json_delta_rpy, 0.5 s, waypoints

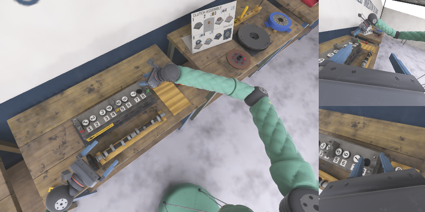R 901 -162 186, 57 36 -74, 53 -85 0, 47. L 653 198 275, 24 -97 -7, -97 -25 3, 110. Base. Camera 481 118 983, 28 -30 -91, -59 -80 8

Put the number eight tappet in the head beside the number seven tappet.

{"right": {"position": {"x": 17.1, "y": -111.4, "z": -93.8}, "rotation": {"roll": -8.9, "pitch": 13.5, "yaw": -0.3}}, "left": {"position": {"x": 0.2, "y": -0.1, "z": 0.0}}}
